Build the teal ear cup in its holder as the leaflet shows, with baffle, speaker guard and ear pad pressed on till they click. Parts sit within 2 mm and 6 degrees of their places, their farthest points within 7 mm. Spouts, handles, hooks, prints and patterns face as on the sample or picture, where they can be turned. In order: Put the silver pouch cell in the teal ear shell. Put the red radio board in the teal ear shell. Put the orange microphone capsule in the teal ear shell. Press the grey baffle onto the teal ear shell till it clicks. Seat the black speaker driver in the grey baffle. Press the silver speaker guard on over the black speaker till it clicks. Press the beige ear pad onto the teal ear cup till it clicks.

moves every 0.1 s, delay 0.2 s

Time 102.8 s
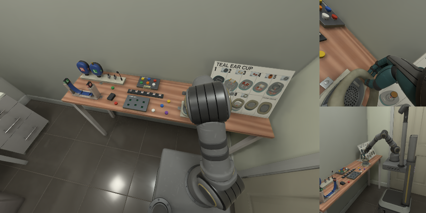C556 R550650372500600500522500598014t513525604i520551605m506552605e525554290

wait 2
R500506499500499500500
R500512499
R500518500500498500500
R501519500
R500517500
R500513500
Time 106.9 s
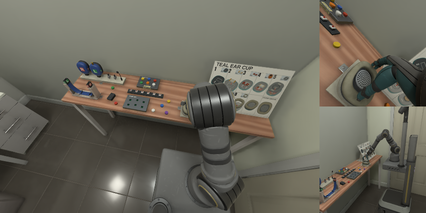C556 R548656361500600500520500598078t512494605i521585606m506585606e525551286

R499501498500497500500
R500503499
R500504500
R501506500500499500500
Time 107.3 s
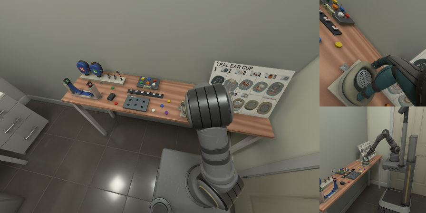C556 R547657360500600500517500598078t512494605i521585606m506585606e524552286

R501506500e498503505
R501505501500500500500
R501504501
R502504502499501500500m500499500
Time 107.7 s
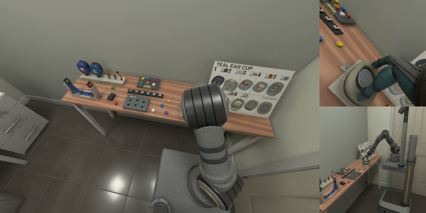C556 R547658360500600501516499599078t512494605i521585606m506585605e522553287

hold
R502504502499502501500t501501500
R502503502m499500501
R502503502
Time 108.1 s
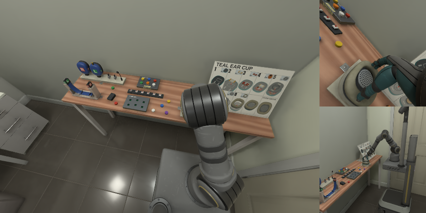C556 R547658361500600501517499599079t512493604i521585606m506584605e522553288

R502503502499501500500m499501501
R502504502499501500500t500502501
R502504502t500503501
R502504502499501500500
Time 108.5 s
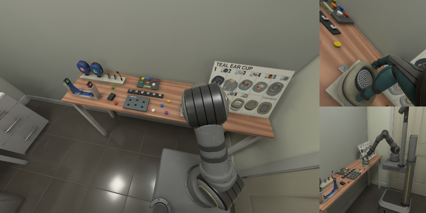C556 R548658362500600501518499598080t513492604i521585606m505585605e523553289

R502503502t500504501
R501498499499501500500
R499493496
R499493496
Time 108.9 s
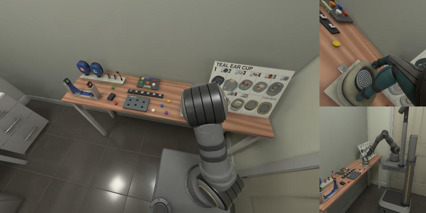C556 R548659362500600501519499598079t513493604i521585606m505585605e522554289

Rt500499500
R500497499
hold
hold
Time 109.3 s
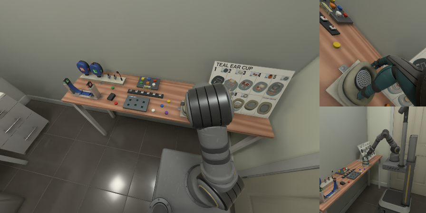C556 R548657361500600501519499598077t513495605i521585606m505585606e524552287

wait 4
R501503501
R501506502499500501500
R501509502
R501510501
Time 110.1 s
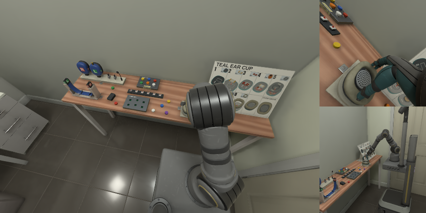C556 R548657361500600501519499598078t513494605i521585606m505585606e524552287

R501510501
R501511500
R501514500
R501515500499500500500t500501500m501500501
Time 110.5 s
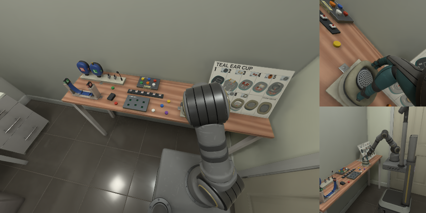C556 R548659362500600500520500598079t513494605i521585606m505585605e523553289

R501516499t500502500
R500515499i499500500
R500515499t500504501i499501499
hold
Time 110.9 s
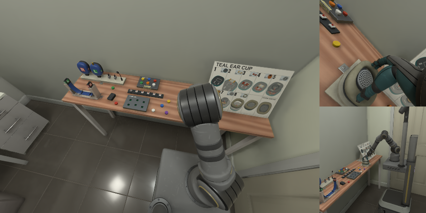C557 R548665361500600502520498598080t512492604i521584606m505584604e521561289

Rt501505502m501501503
Rt501506502
R501511499t502507502
R501507499
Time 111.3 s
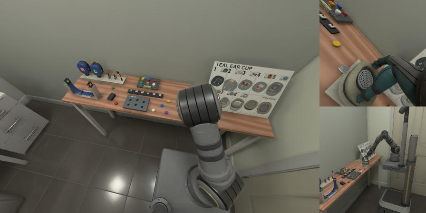C557 R548665362500600502520498598081t512491604i520585605m505584604e521561290

R501503499t502507502m500499503
R500498499t501507502m500498503
R500495499m499497502
R500492499t501504501i500499501m499500501
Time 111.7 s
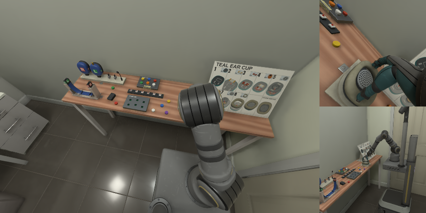C557 R548665361500600502520498598081t513493604i520585605m506587605e522560289

R501493500t500505501i500496501m499498499
R501495500t500510501i500492502m500495499
R501498500t500518502i500489502m500491500
Rt499493498i500503499m500501499
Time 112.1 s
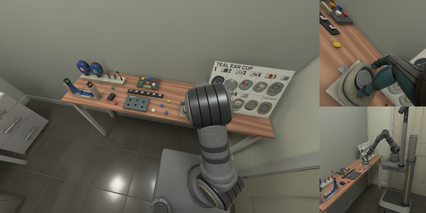C556 R548657361500600500520500598075t513498606i520585605m506586607e525552287

hold
hold
hold
hold
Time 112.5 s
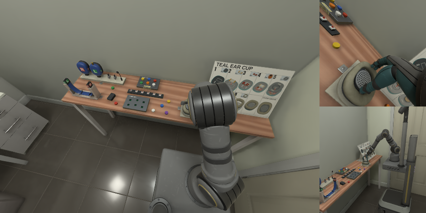C556 R548657361500600500520500598068t513501606i520581606m505583606e525551287

hold
R500491497t501495499i500505499m500505500
R499484494
R499478491e536481477
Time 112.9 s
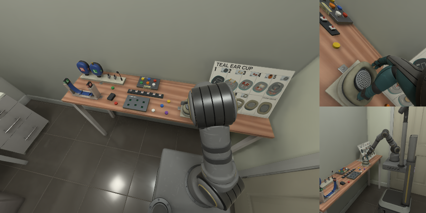C556 R548657361500600500520500598078t512494604i520585605m505585605e525551287

R499477491e546481475
R500473492e547483473
R500471493e536487472
R499471491e523489472
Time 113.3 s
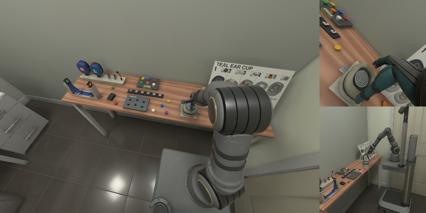C556 R547650359499600499520501598081t513490603i520589604m505590605e535546281

R498474491e512492474
R499481493e505494480
R499489496e502497489
hold
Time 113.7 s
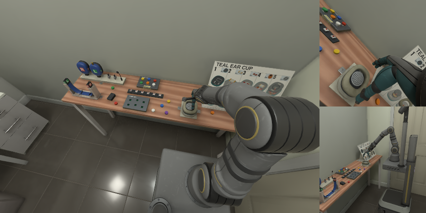C556 R547641356500600500520500598081t513490603i520589604m505590605e544542272

R500499500500500500500
hold
hold
hold
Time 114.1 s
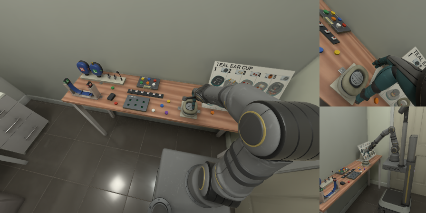C556 R546639355500600500520500598081t513490603i520589604m505590605e544542269

hold
hold
hold
hold
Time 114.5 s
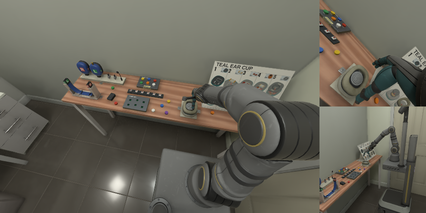C556 R546639355500600500520500598081t513490603i520589604m505590605e544542269

hold
hold
hold
hold
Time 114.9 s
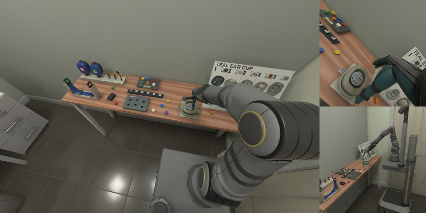C556 R546639355500600500520500598081t513490603i520589604m505590605e544542269

done
